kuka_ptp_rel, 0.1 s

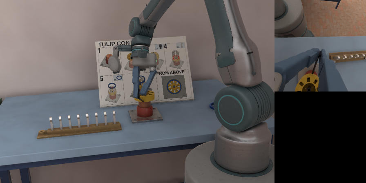R joints -27 15 115 21 72 36, 326 248 128, -45 16 -88, 34 94 -1, 5. Torso joints 69. Camera -712 408 491, 94 -14 -32, -16 -99 -4

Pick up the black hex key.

PTP_REL {A1 -0.23, A2 -0.82, A3 0.09, A4 -0.81, A5 -0.66, A6 0.67}
GRIP(0.0)
